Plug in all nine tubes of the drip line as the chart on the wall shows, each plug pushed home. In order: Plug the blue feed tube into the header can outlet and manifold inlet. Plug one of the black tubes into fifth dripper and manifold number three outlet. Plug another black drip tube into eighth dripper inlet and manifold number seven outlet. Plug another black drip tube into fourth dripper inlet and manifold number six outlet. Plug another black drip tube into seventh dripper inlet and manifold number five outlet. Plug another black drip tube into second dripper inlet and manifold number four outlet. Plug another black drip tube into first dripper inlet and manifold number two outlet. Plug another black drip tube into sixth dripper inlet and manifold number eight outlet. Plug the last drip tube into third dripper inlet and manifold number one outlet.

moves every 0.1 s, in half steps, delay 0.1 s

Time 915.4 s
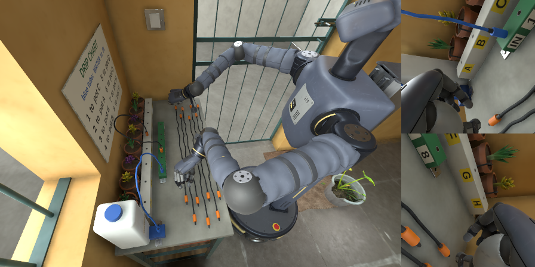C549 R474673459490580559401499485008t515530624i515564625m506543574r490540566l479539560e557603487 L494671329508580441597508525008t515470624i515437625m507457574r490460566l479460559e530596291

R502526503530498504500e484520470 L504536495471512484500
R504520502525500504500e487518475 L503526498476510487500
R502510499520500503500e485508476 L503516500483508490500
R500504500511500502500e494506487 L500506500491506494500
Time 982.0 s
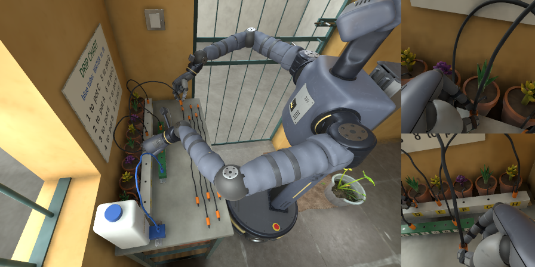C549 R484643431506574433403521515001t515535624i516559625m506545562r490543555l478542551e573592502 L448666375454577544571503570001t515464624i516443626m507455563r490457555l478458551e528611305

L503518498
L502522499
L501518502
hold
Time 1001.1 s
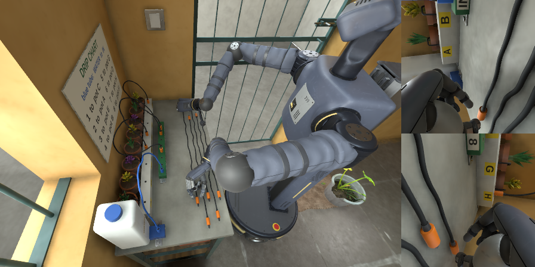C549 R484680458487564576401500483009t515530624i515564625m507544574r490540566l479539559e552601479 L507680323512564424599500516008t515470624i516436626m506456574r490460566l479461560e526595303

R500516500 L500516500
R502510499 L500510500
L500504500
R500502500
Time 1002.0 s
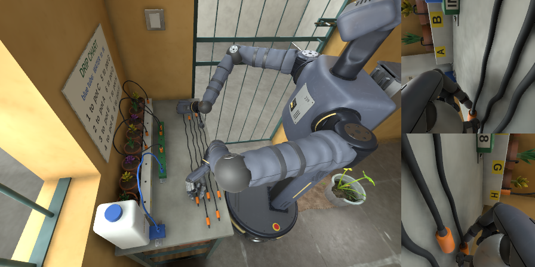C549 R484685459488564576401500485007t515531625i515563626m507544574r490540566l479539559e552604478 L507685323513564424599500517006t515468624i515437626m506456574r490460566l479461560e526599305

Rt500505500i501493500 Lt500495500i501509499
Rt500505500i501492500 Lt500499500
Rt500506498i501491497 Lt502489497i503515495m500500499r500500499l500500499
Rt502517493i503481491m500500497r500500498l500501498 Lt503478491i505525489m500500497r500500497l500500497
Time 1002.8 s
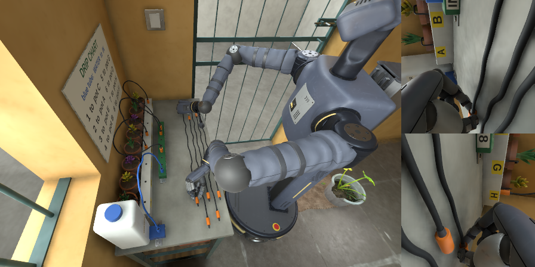C549 R484685459488564576401500484000t515536624i516558626m507544571r490540563l479540556e552604478 L507685323513564424599500517000t515464624i516442626m507456571r490460562l479461556e526599305

Rm500500497l500500498 Lm500500497r500500497l500500498
Rm500500497r500500497l500500498 Lm500500497r500499497l500500498
L503500500502500499500
R501492502492502499500m500500497r499501497l500501498 L503490500510498500500m500500497r500499498l500499498
R501478502482502495500 L502478499520498503500
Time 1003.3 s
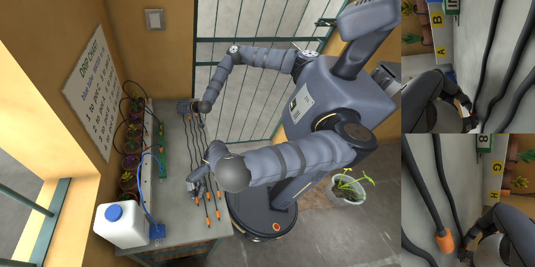C549 R484685459488564576401500484000t515536624i516558626m507544567r491540559l479540553e552604478 L507685323513564424599500517000t515464624i516442626m507456567r490460559l479460553e526598304

R503466505475502496500t504526489i505473487m500500497l500501498 L503468500528498505500t503478491i505525489m500500497r500499498
R507462507468504496500t503518493i504481492r500501499e527462545 L508464501533496506500t502486495i503517494l500499499
R511464509466504497500t502513496i502485495m500501498l500501499e533466547 L511464505535494507500m500499498r500499499e526466440
R512468511468504496500r500502499 L512468506535496507500i503517494r499498499l500499499
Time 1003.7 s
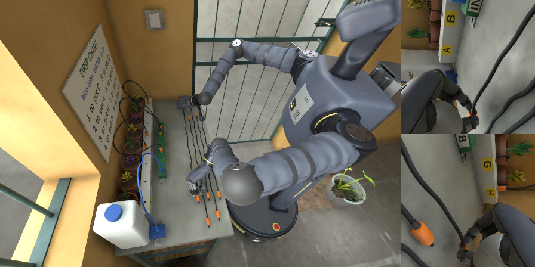C549 R485679459491577564401500487000t515536624i518558626m507544563r490541557l478541551e556598485 L508679324512578438598500519000t515464624i516442626m507456563r490459556l478459551e529593293

R512472514468504496500 L511472509535496507500
R513476515466504497500t503514495 L514474510535494507500
R514476517466504497500 L514476510535494507500
R514476517466506500500 L514476510533496509500
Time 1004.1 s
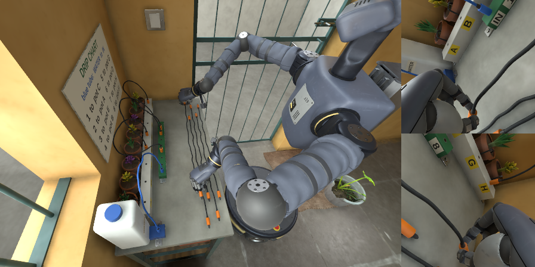C549 R488673461495590543401500490002t515535624i516558626m507545562r490543556l478542551e565594496 L511673327509592461597500522001t515464624i516441626m507455562r490457556l478458551e536588281

R516474516466508504500 L515476511533496509500
R518474512467510506500 L515476511533494509500e540496452
R516472508467512506500 L514474512535494507500e542496456
R510472507466514504500 L510472515535494507500
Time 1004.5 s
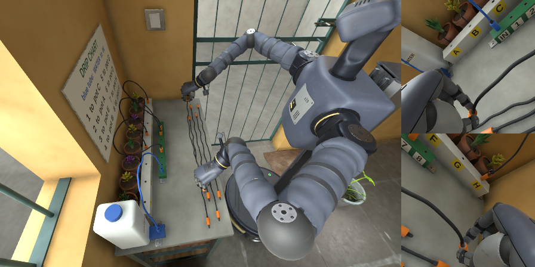C549 R491668463495598519400496496002t516535624i516558626m507545562r490543556l478542551e576593505 L514668330504599486597500526001t515464624i516441626m507455562r490457556l478458551e545588269

R505470507466514504500 L505470518535496507500
R499468506468512503500 L502468523535498507500
R492468503467512501500 L497466534535500505500
R487464502467512501500 L491464543537502503500
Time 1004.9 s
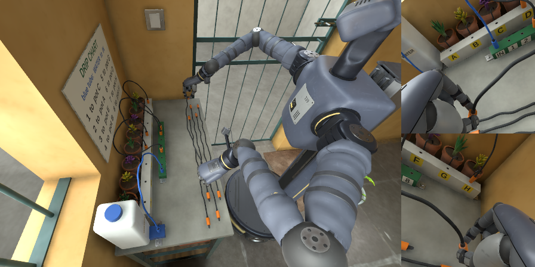C549 R493661464492600494401493507002t516535624i516558626m507545562r490543556l478542551e584593510 L515662335498599512596498529001t515464624i516441626m507455562r490457556l478458551e554588261

R479460495468510500500e506486501 L484462550537502503500
R475458488469510498500 L482460557534502503500
R470458475468510496500 L475458562536502502500
R467460467468512496500 L469460564537504503500t502484495i503519493
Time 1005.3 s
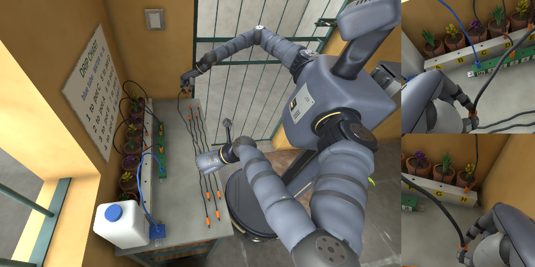C549 R488653462491595471402496517001t516535624i516558626m507545562r490543556l478542551e586591510 L512653347496592538596493527001t515464624i516441626m507455562r490457556l478458551e556588259

R465464464469512495500 L467466560537504503500e486498512
R462472463469514495500 L468474559536502502500t503481493i504521491
R453478462475516496500 L463476563531502502500t503477491i504523490
R443480462482518495500e450494467 L457480567523502501500t503480493i503520492
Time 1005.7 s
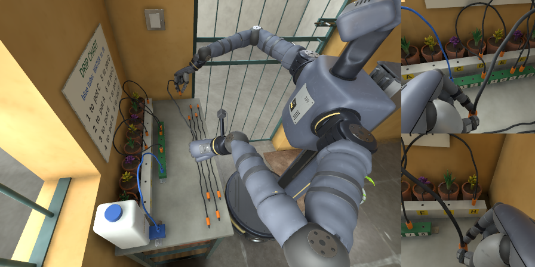C549 R481645453491586450404505526001t516535624i516558626m507545562r490543556l478542551e580591507 L505645362496579562597488522001t515465624i516442626m507455562r490457556l478458551e553588262

R427488466492524499500e439486455 L448488569514500500500t503483494i500517493
R413496471500528503500 L443494565506500498500t504485495i500516494
R408514477502528506500t501515495i503483494 L442498553501500494500t504482494i503519493
R411532482501526509500t502518493i504480492 L446498541500498490500t503478492i504521492e463482551
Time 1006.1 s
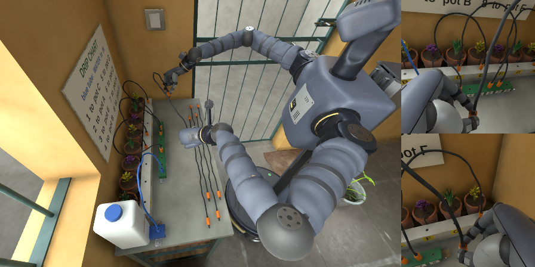C549 R467642446484582445408509539001t516535624i516558626m507545562r490543556l478542551e567589498 L496642375496571570597486520001t515465624i516442626m507455562r490457556l478458551e542589272

R419552486499518513500t502521492i504478490 L451500527501498492500t502480493i503520492
R429566489500510514500t503524490i504475488 L460500516t502479492i500523490
R440570491501504512500t504527488i502472486e464546442 L470500509502500499500t504486495i497517493
R451564490499502508500t506529487i503470485e467540443 L476498505t506486495
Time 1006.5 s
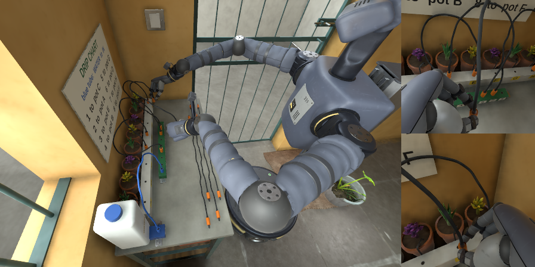C549 R448650442471580448415503553001t514536624i520558626m507545562r490543556l478542551e555597484 L484642383500571571596480520000t514464624i521442627m507455562r490457556l478458551e536587281

R467546491 L482500503i501516494
R480530497502500503500i506471485 L488500501
R490512500t505526489i505474487
Rt504518493i503481492 Lt500484495
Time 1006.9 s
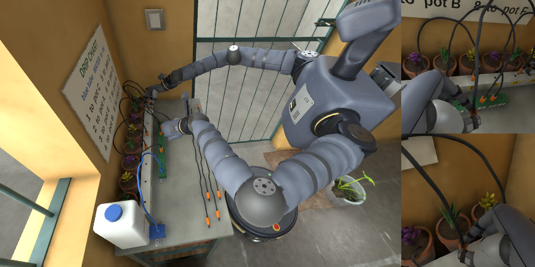C549 R438662440466578448416499554001t514536624i516558626m507545562r490543556l478542551e550604474 L479642385500570571596479520001t518465624i516442626m507455562r490457556l478458551e535587283

Rt504514496i502486495
hold
hold
hold
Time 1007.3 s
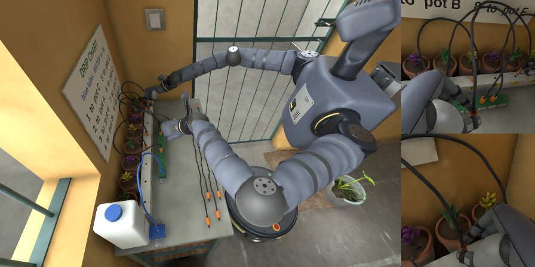C549 R438662440466578448416499554002t516535625i516558626m507545562r490543556l478542551e550605474 L479642385500570571596480520001t518465625i516442626m507455562r490457556l478458551e535587283

Lt499485495
hold
hold
hold
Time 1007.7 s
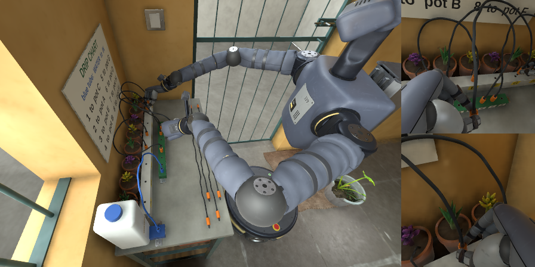C549 R438662440466578448416499554002t516535625i516558626m507545562r490543556l478542551e550605474 L479642385500570571596480520001t517465625i516442626m507455562r490457556l478458551e535587283

hold
hold
hold
Rt501514495 Lt499485494
